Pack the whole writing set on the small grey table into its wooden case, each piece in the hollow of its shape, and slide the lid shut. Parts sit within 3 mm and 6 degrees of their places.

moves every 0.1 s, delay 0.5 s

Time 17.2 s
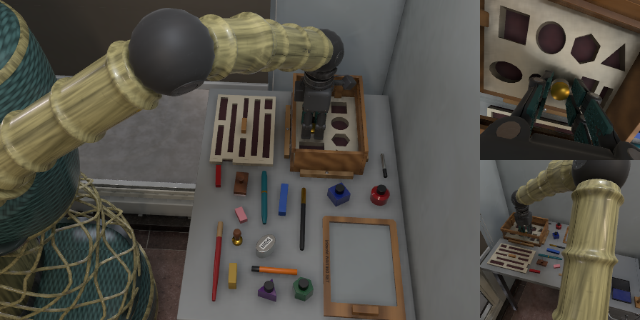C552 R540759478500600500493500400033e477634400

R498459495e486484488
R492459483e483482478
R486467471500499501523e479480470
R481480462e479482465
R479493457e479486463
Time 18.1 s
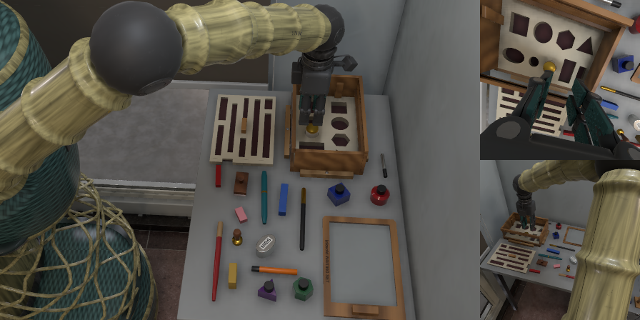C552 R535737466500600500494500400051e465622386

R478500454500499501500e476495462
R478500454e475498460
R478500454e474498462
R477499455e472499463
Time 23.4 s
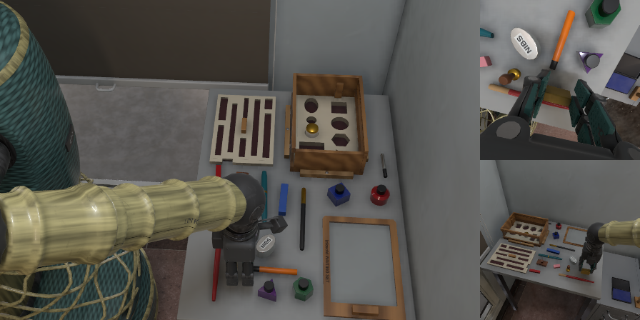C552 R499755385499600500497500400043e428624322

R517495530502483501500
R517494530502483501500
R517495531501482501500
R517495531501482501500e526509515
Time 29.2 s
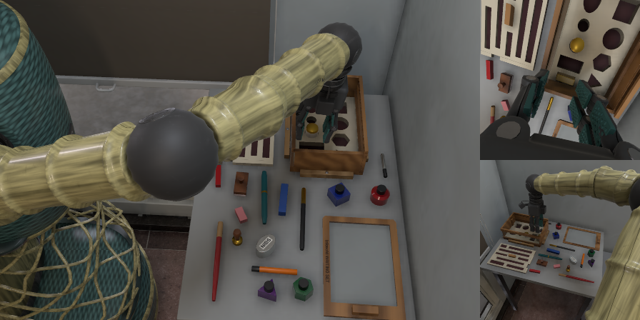C552 R537739458489599500599511494044e477644363

R466499460499500498500e466499460
R467500460499499498500e465502460
R468502461499499498500e465504461
R469506462e466507463
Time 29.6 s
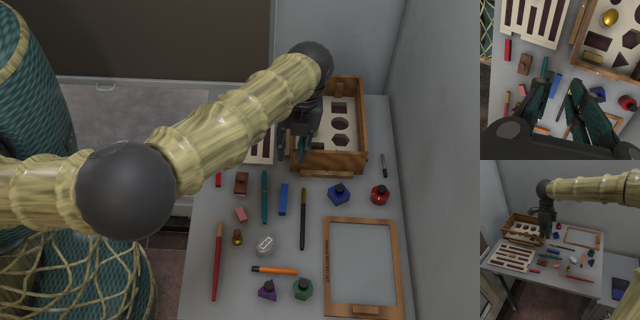C552 R523737440493600501600507494029e465639344

R473517468499500499500e475511469
R480528476499499499500e486514478
R489529487e497512489
R495523495e504508497
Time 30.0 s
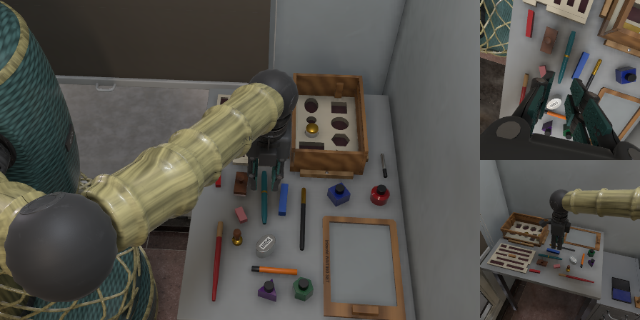C552 R509737422497600500600503495029e450639326

R499513499
hold
hold
hold
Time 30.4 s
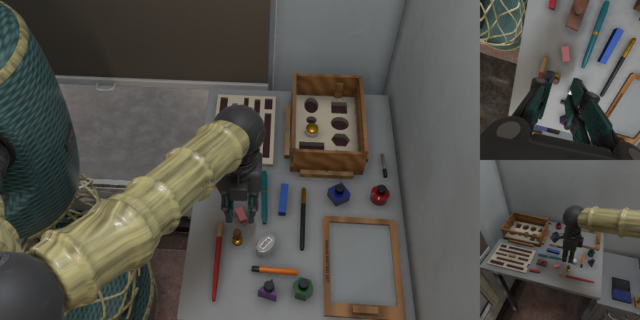C552 R498744408500600500600500496029e439644312

R500506501
R500513501500501499500
R500517501
R499516500500500500500
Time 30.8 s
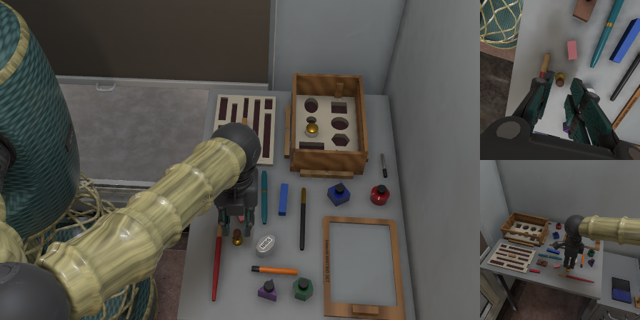C552 R497751406499600499600501496029e441646311

R500513500
R500510501e505506499
R500505500
R500501500
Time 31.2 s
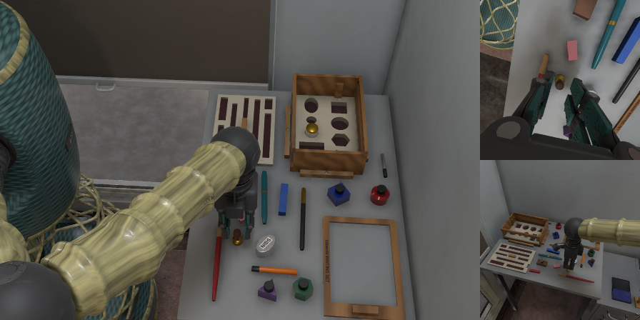C552 R497754407500600499600500495029e442646311

hold
R500500501500500500471
hold
hold
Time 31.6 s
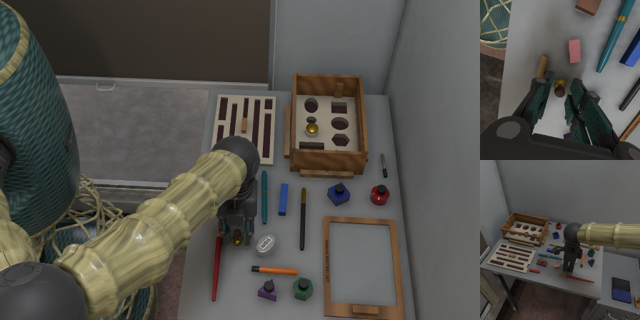C552 R496760407500600499600500496029e445648312

hold
hold
hold
R499490500
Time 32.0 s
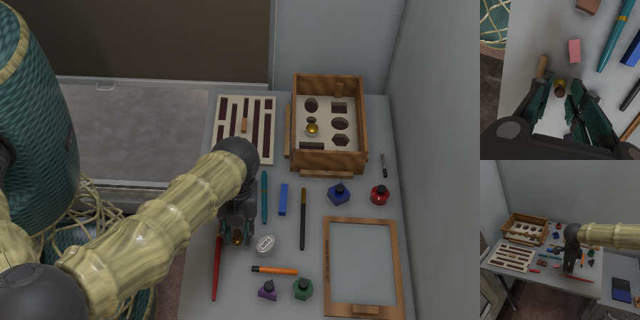C552 R497760407500600499600500496026e445649312

R499479500
R500465501e486490497
R502456504e485487499
R507454512e493483508
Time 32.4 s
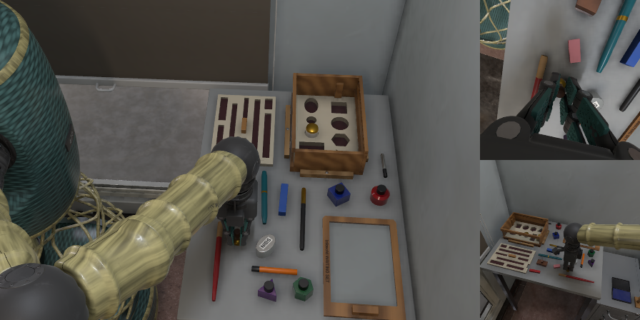C552 R497760406500600499600500496012e445649312

R513460523e506481520
R520475536e521482532
R525489544e532485540
R527497546e535489543
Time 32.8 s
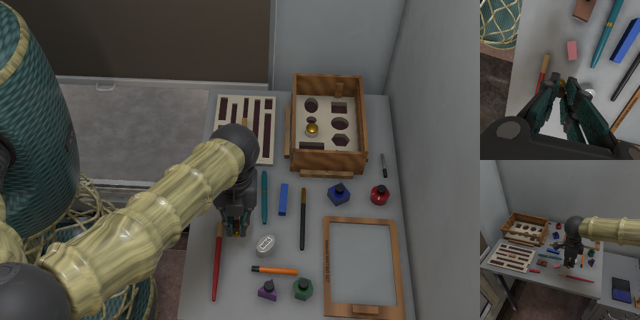C552 R497749407500600500600500496012e441646311

R528500547501501500500e534493544
R527501547e533497544
R527501547e531499543
R527501547e529500544
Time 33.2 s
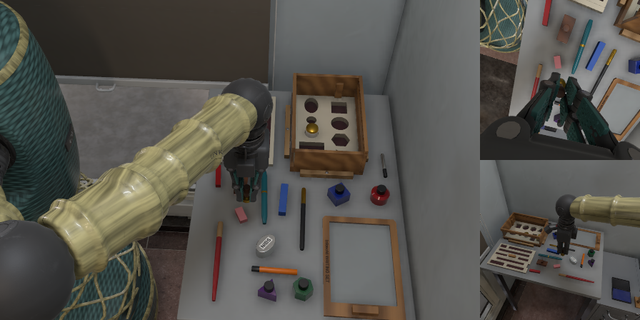C552 R503734419499600499600501496012e443638319

R527501547500501499500e528502544
R528500547e527504544
R528501547e524506544
R528502547e523508545
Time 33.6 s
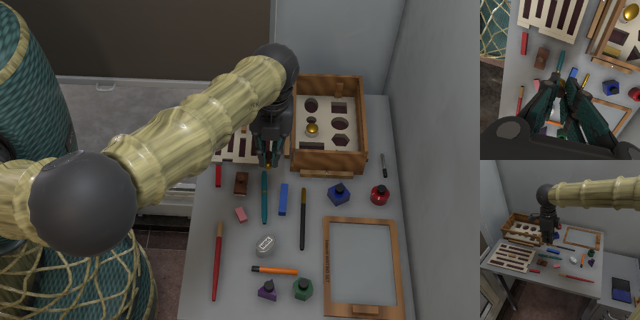C552 R514734439499600499600501495012e457634339

R527502547e521509545
R526506545501501499500e520512543
R524514541e520516540
R518527530e518519531
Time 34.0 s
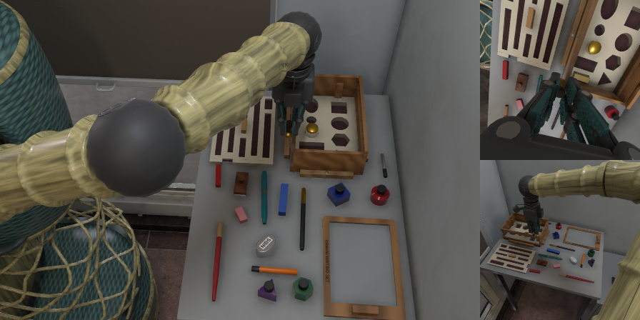C552 R526734460499600499600501494012e469635359

R511538518e516520521
R506536508e512517511
R503527501e507512504
R500515499e504507501
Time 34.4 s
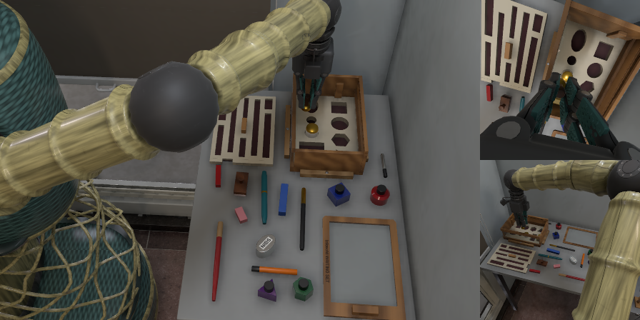C552 R536736481499600499600501493012e479639380

R499505499
hold
hold
R500503500
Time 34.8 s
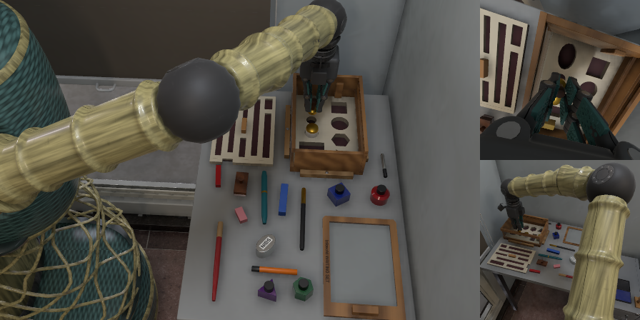C552 R541751488499600500600501493012e486649390

R499506500
R499507501
R500508500
R500510500
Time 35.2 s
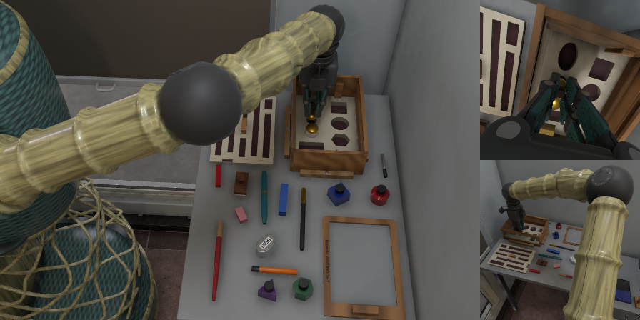C552 R541752488500600500600500493012e486649390

R500511500
R500513500
R500516500499500500500
R500514500
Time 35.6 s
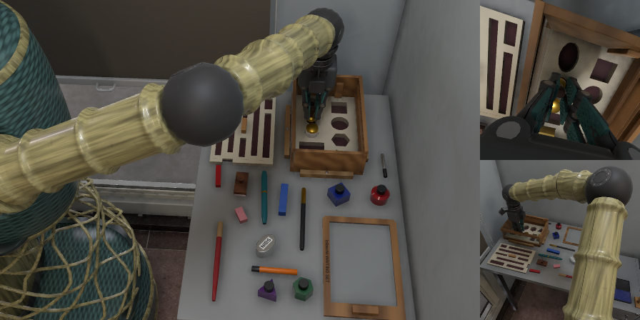C552 R540755488500600500600500493012e486650391

hold
hold
R500503500e502504497
R500500500500500500510
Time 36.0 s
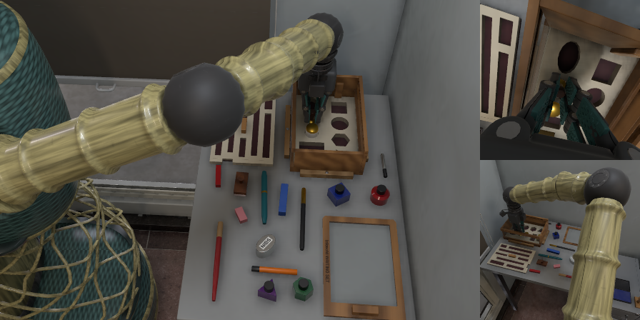C552 R541758488500600500600500493012e487651391

R499499500500500500507
hold
hold
R500499500
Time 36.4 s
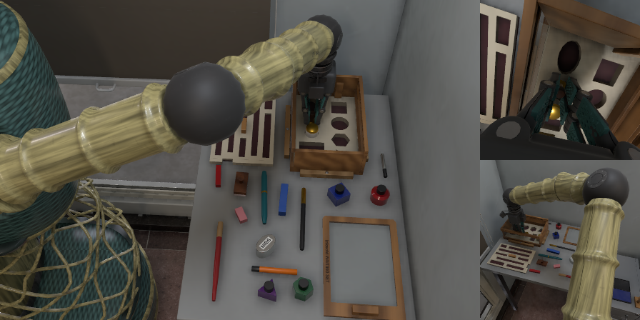C552 R541759488500600499600500493012e488651392

hold
hold
hold
hold
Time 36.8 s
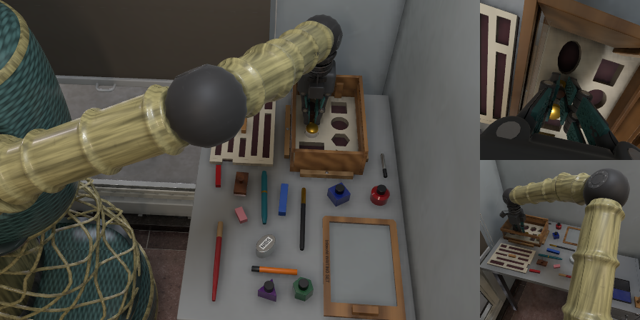C552 R540759488500600499600500493013e488651392

R500492500
R500482499
R501470496500501500500
R504463491500503500500e490486489
R512466479500508500500
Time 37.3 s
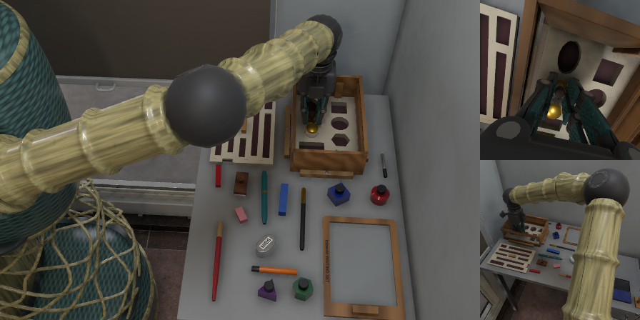C552 R540759488500600499600500493020e488651392

R518476467500512501513
R521487459500514501500
R522496456500515500500e496501474
R524499455500515500500
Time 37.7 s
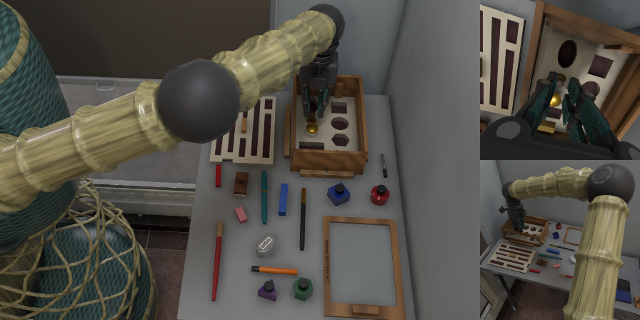C552 R542747486501600499600499491020e484646389

R524500455500515500500
R523500456500515500500
R523500456500515500500e496504480
R523500455499515500500e497506481
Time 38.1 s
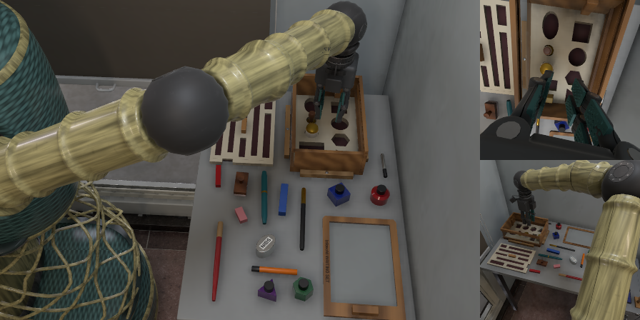C552 R551740469500600499596500471033e481644379

R523503455499515500500e498506483
R519511462500514499500e501508487
R515521470500511499500e503511490
R509525482499506500500e506512496
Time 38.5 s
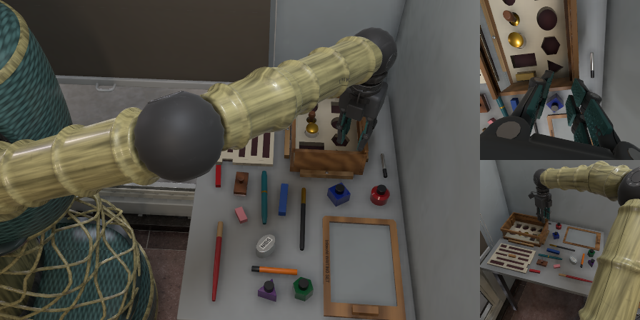C552 R560740452499600500588501452033e480644372

R505521493499503500500
R501511499
R499503500
hold
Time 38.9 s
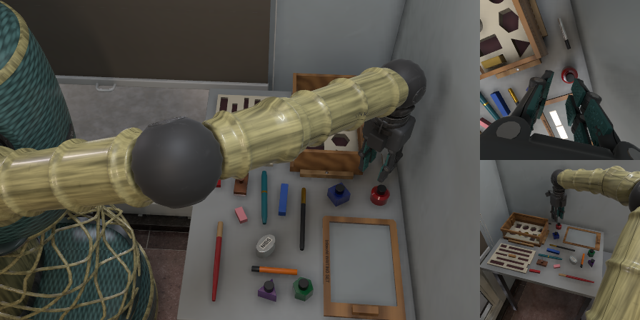C552 R571745433500600500574500433033e480649363

hold
R500509501
R499518501
R500519500
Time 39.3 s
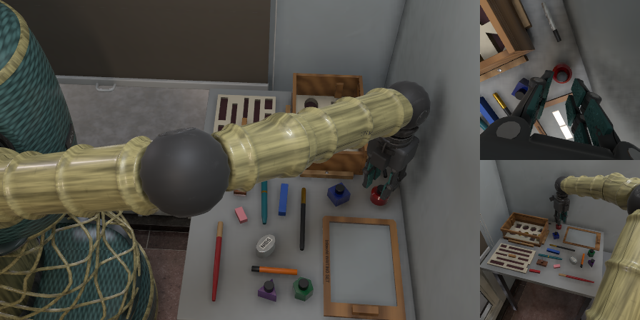C552 R572751431499600499573500431033e482652363

R500514500
R499507500
hold
R500500501
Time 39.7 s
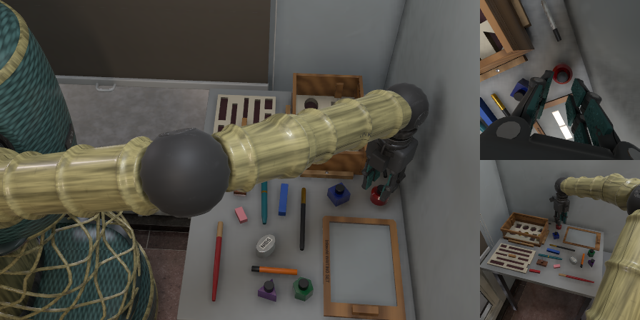C552 R572754431499600499573500431033e482652363

R500500501500500500468
hold
hold
hold
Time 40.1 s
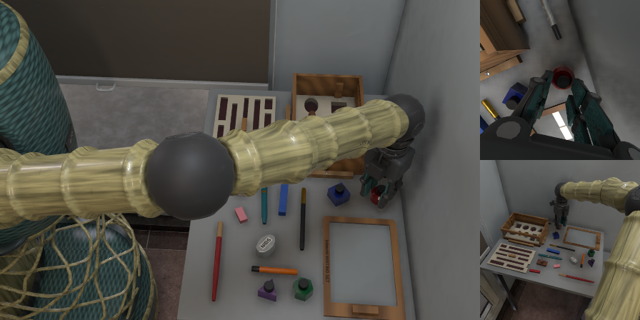C552 R572759431500600499573500431033e483654363

hold
hold
R500490500
R500479501e495494496
R499464501
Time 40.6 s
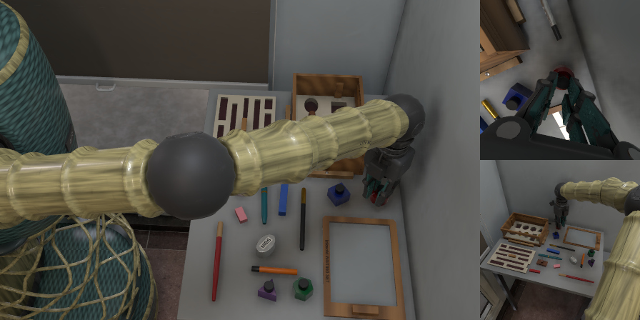C552 R572759431500600499573500431019e484654364

R499455503
R496453514
R492459528500501500500e493482514
R488475540500502500500e499487521
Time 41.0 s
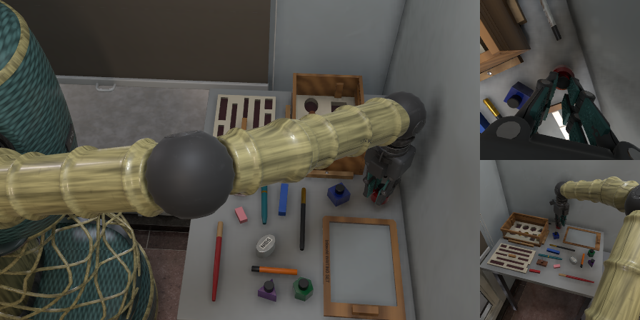C552 R572756431500600499573500431019e483654364

R485490548500503500500e502490527
R484498552500503500500e504492531
R484499553500503500500e504494532
R484499552500503500500
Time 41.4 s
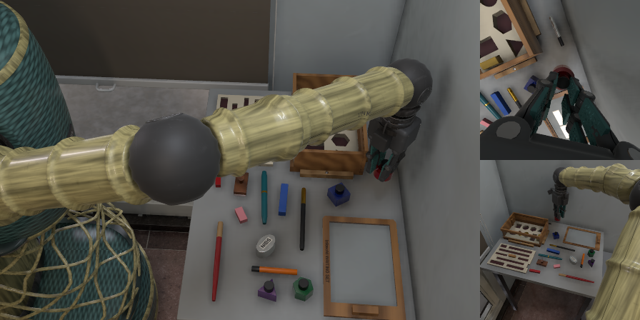C552 R570736437500600500572500431019e478645366

R484501551501503500500
R486505548501502500500
R487512542500502500500e506504527
R492525527
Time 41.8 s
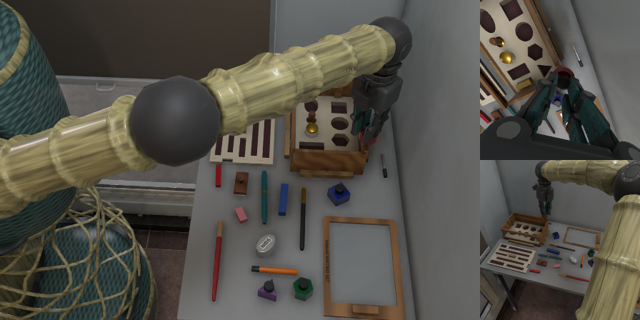C552 R564733456500600499569499428019e479641375

R497537512
R499536502
R499527500
R499513500
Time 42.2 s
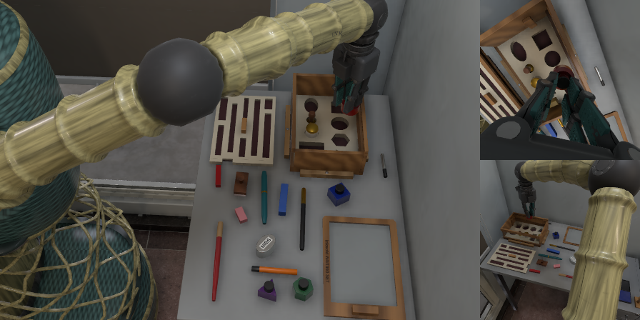C552 R556736480500600499566499425019e481640394

hold
hold
hold
R500500500
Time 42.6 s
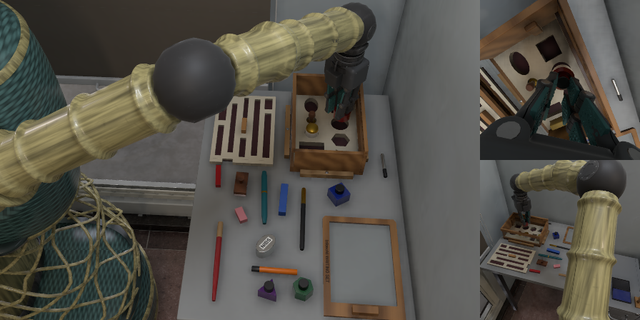C552 R555749483500600499566500425019e483644397

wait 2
R499500500
hold
R500500500
hold
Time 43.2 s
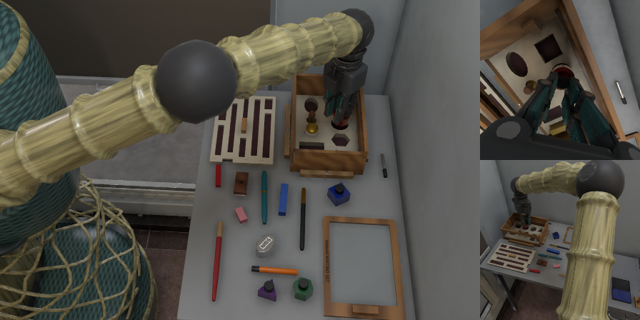C552 R555751483500600499566499425019e484645397

hold
R500503500
R500506500501501500500
R500508500e503506497
R500508500500500500500e503506498
R500509500
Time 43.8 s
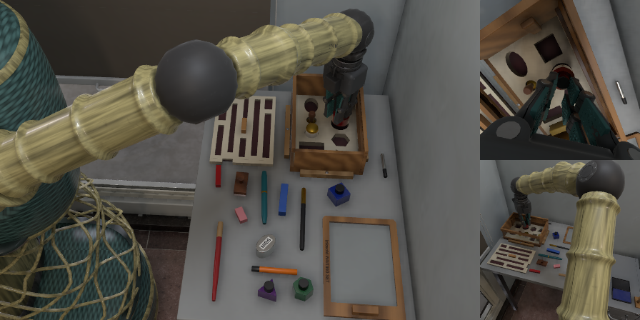C552 R555751483500600499566499425019e484645397

R500509501
R499506500
hold
hold
